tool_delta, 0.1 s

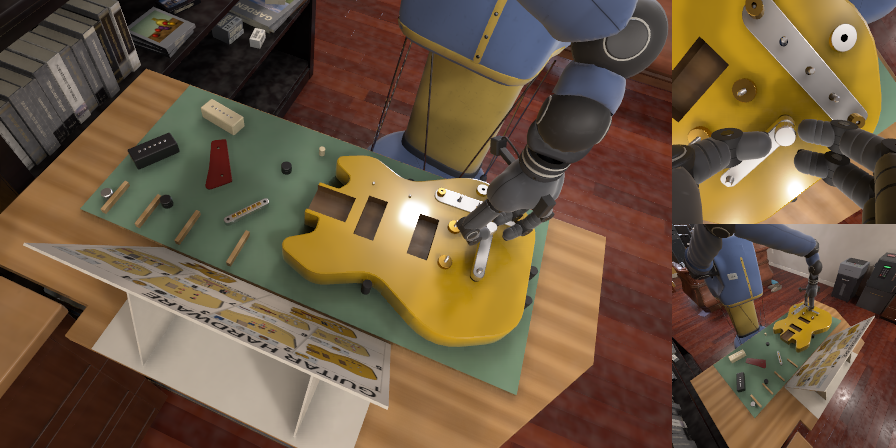R 311 634 386, 0 100 0, 93 0 36, 21, tips 0 -23 158, 15 21 160, -15 20 160. Base. Camera 716, 6 85 52, 100 -8 0

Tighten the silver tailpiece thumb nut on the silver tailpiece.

R501503499501500446501t500500500i500500500m500500500 B500500500
